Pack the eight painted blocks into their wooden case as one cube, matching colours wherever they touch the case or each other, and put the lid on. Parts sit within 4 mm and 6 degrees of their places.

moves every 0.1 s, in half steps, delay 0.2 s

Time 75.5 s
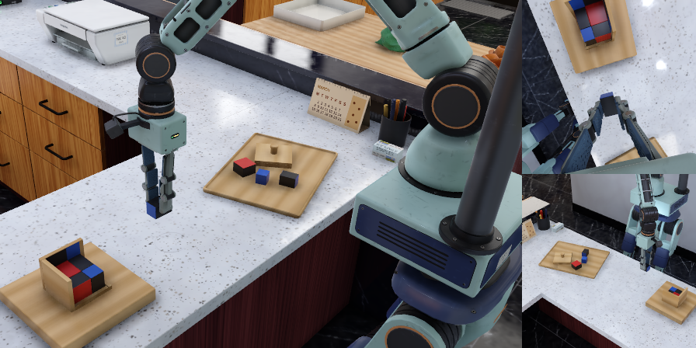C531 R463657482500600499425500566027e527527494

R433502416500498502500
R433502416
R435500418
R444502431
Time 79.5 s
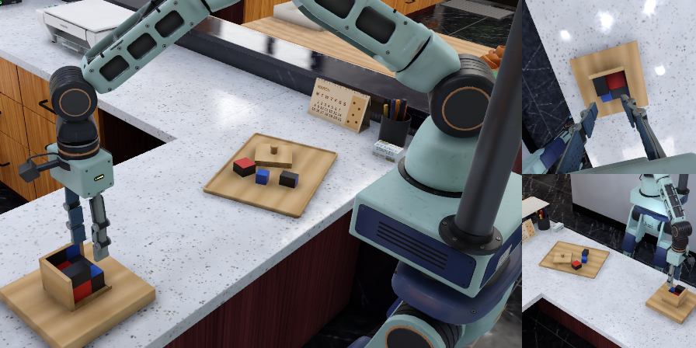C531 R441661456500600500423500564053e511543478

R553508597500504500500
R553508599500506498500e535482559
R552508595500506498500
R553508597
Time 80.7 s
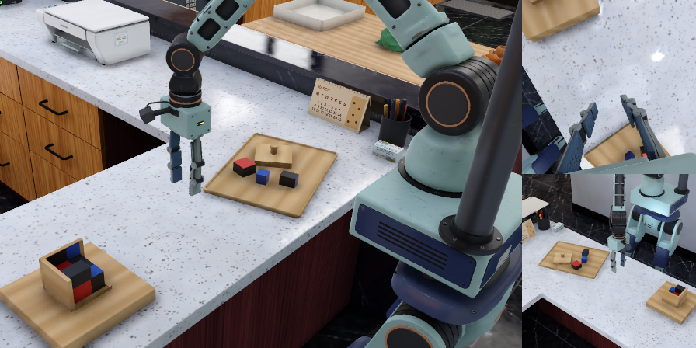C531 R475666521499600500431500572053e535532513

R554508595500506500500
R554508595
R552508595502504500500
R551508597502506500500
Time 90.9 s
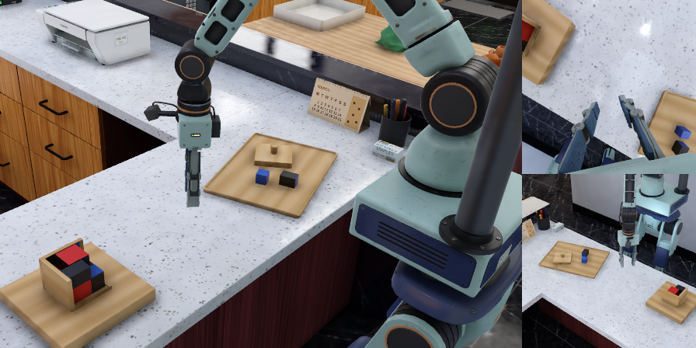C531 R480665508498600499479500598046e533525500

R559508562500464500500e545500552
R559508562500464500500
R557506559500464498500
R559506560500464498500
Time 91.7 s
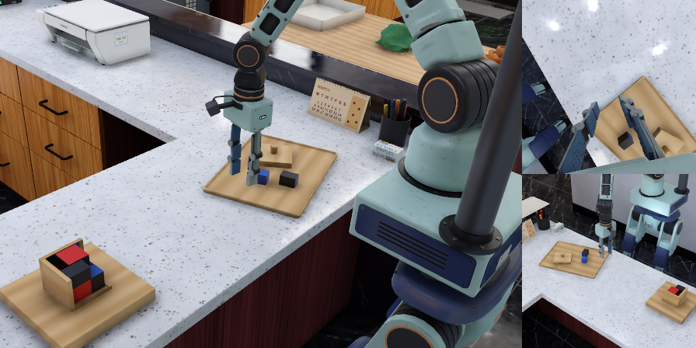C531 R506668535499600500431500572046e552525520

R560506566502464500500
R562506566502466500500
R568508568500470498500
R566508568500478498500
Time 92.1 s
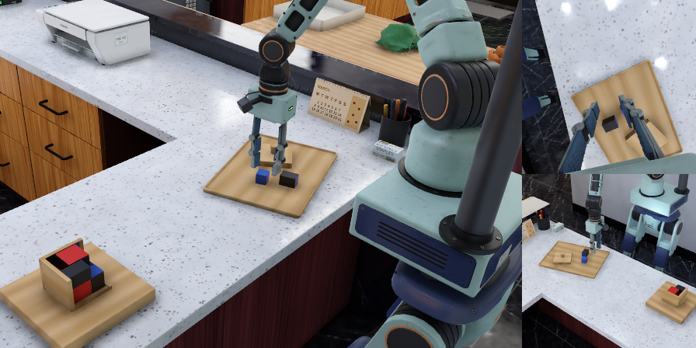C531 R519669549498600500413499550046e565527529

R555506557500486500500
R537504537
R518502520
R504500504
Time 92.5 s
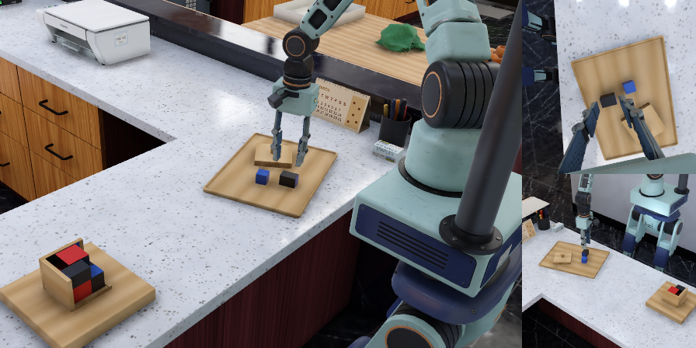C531 R532671562499600499407499537046e577530535

hold
hold
R500520500502500500512
R500540500
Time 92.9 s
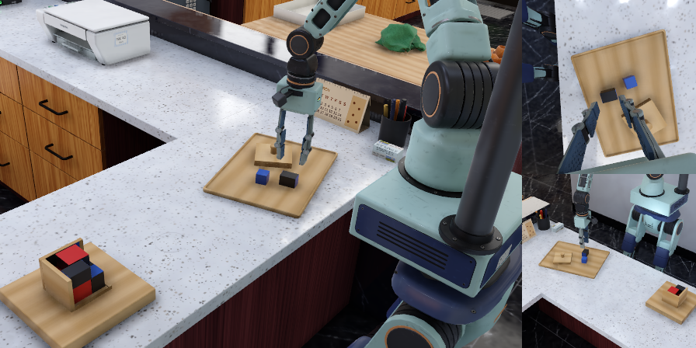C531 R533671563499600500407499537046e579531536

R500548500
R500546502
R500536500
R500524498
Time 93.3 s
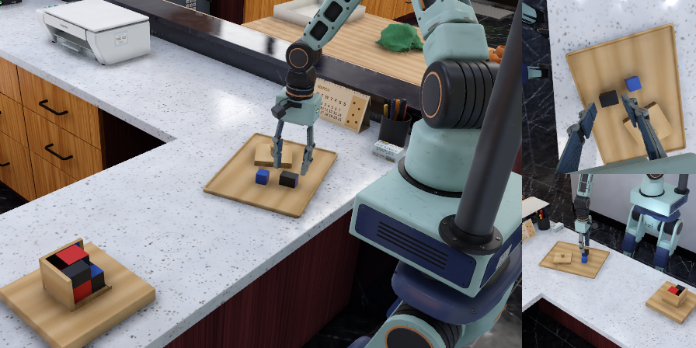C531 R534679564499600500407499537058e576535538

R502512500
hold
hold
hold
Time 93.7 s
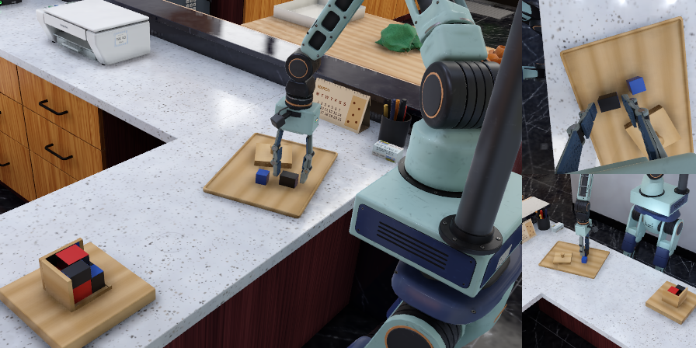C531 R534684564499600500407499537058e574538540

R498500500500500500474
hold
R500500500
hold
hold
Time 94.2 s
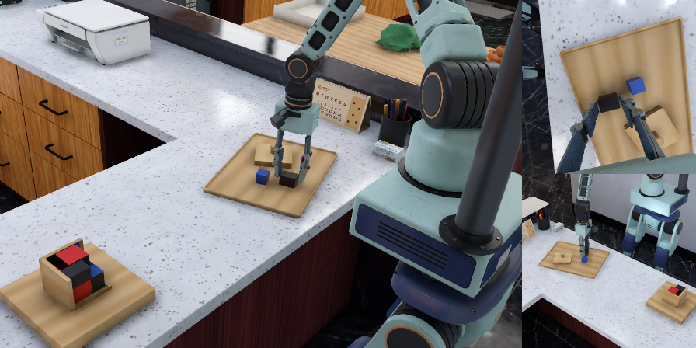C531 R533684563499600500407499537043e574538540

hold
R500486500
R500464500
R496438496
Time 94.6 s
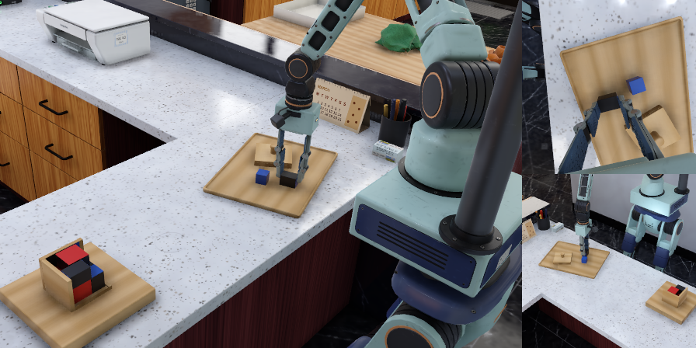C531 R534683563499600500407499537041e574538540

R489418489
R472424471
R451448445498502498500
R432472428498504498500
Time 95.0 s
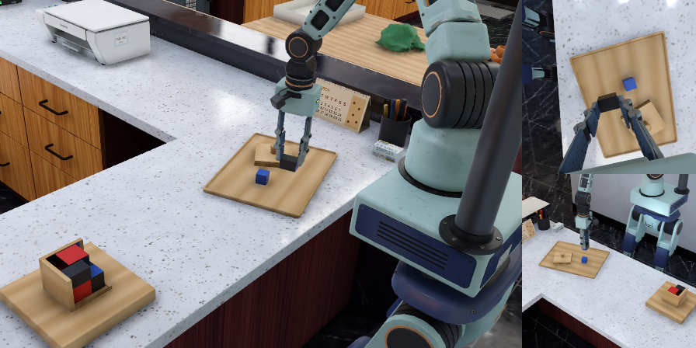C531 R532669562498600501407498537041e577530535

R427484421500506500500
R427488421500508502500
R427488419498508502500e452492474
R429488421498508500500e454496476
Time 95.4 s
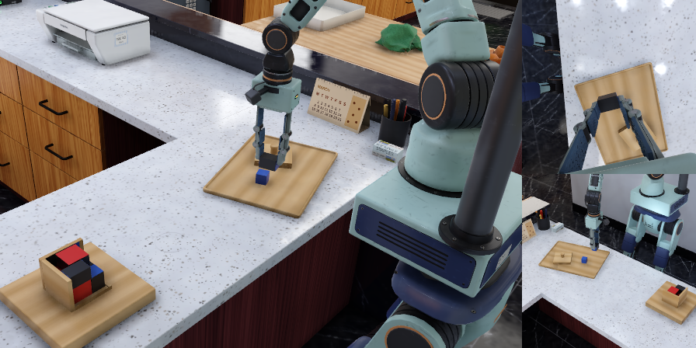C531 R518663546499600501408499540041e569523527

R427490421498508500500
R425488419500508500500
R427488421500508500500
R427488421498510502500
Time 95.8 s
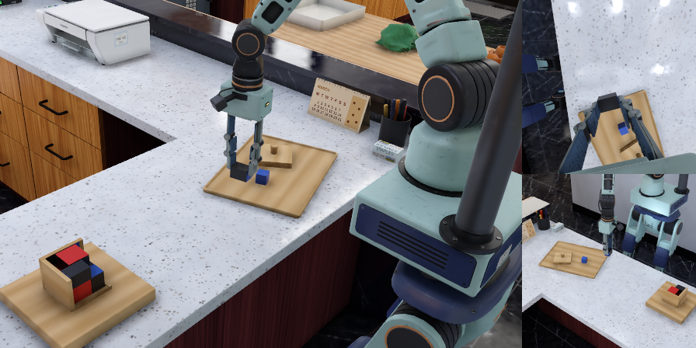C531 R502660528499600500411500546041e558522520

R427490421498510502500
R425490419500508502500
R427490419500508500500
R429492419500508500500
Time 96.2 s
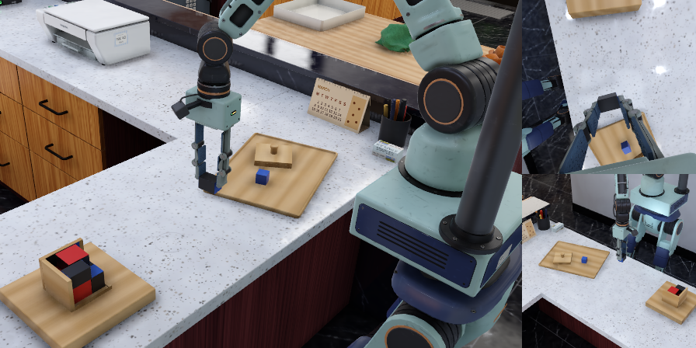C531 R486658511499600499415500552041e546522512

R427494419500508502500
R427498419500508502500
R425498419498508500500
R425500421498510500500
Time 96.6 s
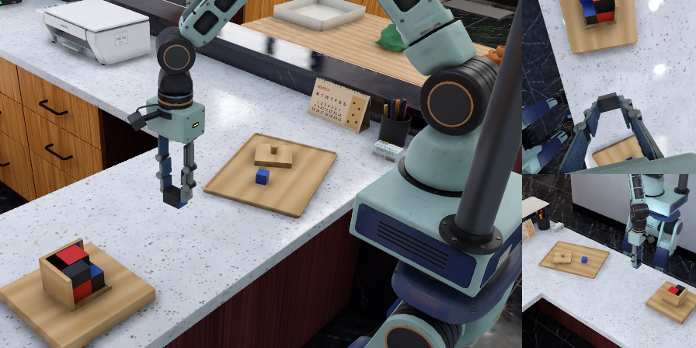C531 R470656493499600500418500557041e535525503

R427502421500510502500
R427502421500508502500
R429502423500504502500
R438502432500502502500
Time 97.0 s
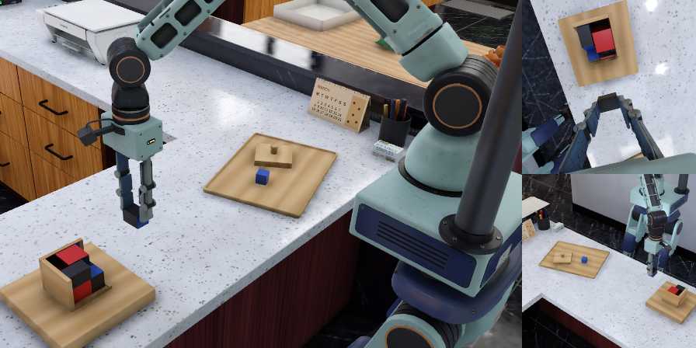C531 R454656475500600499422501563041e523532494

R455502448500502502500
R475500470
R489500489
hold
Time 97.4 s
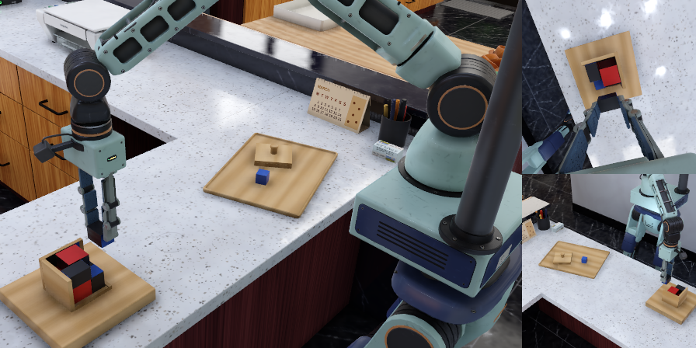C531 R442657461500600499424500564041e514540485

hold
hold
R500512500
R498526498502500498500
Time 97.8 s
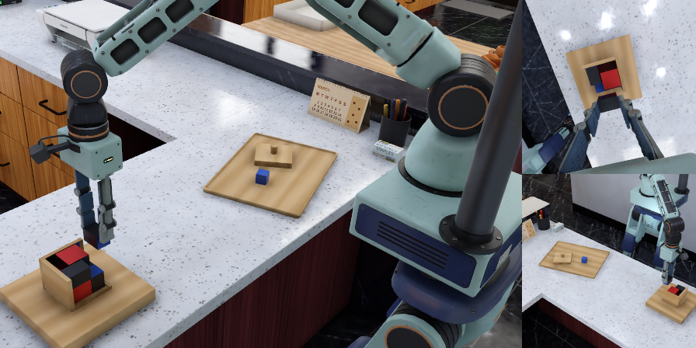C531 R441657461499600499424500564041e513541484

R496534496
R495534491
R491528487
R486520483
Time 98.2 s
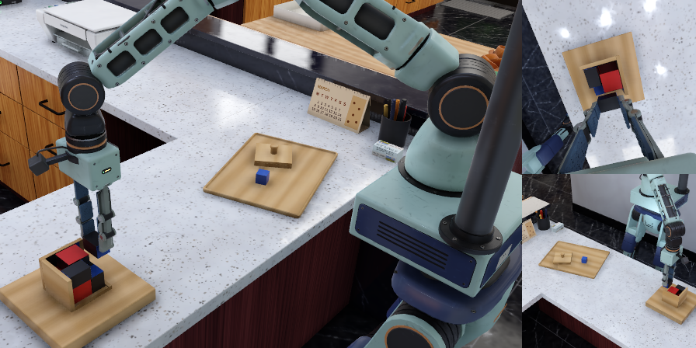C531 R441662460501600500424500564041e511544483

R486512483
R487510485
R491506491500500502500
R494504495
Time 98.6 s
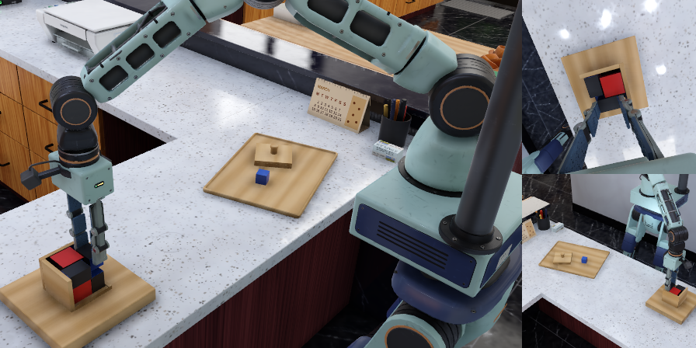C531 R438666457500600500424500564041e508549480

hold
R500502500
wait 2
R500502500500500498510
R500502500500500498505
